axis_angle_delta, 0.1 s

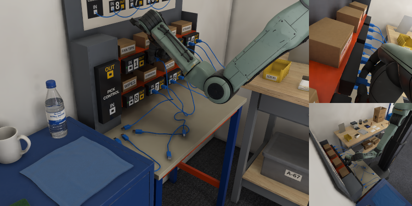R 695 -25 254, 35 -1 -94, 1 -100 2, 3, tips 17 40 128, 24 70 132, 8 54 76, -13 52 67. Base. Camera -176 830 714, 63 -61 -48, -69 -72 2

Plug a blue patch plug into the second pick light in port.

position: -0.3 0.1 1.1; gripper: 0.4; thumb: 0.0 -0.2 0.0; index: 0.0 0.0 0.0; middle: 0.0 0.0 0.0; ring: 0.0 0.0 0.0
base: 0.0 0.0 0.0
